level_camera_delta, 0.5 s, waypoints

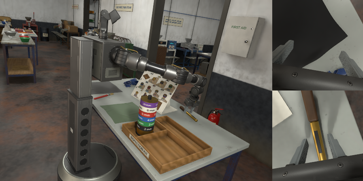R 494 628 1392, -7 97 22, 95 0 30, 46. L -243 532 1914, 0 100 -1, 39 1 92, 110. Base. Camera 654, 4 34 94, 99 -12 0

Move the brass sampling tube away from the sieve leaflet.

R500510502500500500460 L500499499501500500500 B500500500
